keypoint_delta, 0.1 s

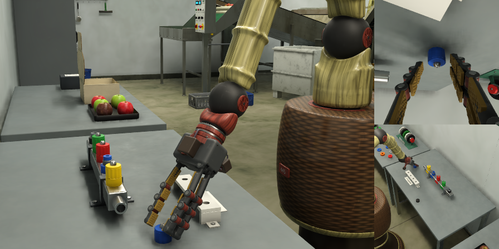R -43 383 804, -47 76 -46, 70 -1 -72, 52. Camera 1242, 0 23 97, 100 0 0

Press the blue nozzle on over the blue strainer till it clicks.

R501509500500499500500499500
